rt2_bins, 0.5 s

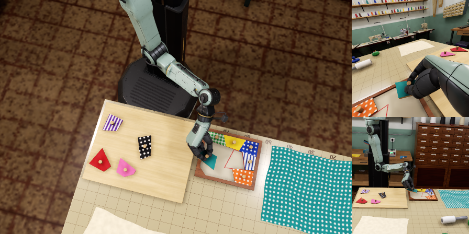R 419 496 85, 34 61 -71, 88 -48 1, 0, tips 19 43 149, 22 71 150, 8 52 84, -13 49 74. Camera 655 457 1411, -24 -11 -96, -45 90 1

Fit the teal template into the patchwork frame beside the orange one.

0 140 183 125 128 129 193 254 129 127 128 128 128 128 128 128 128 128 128 128
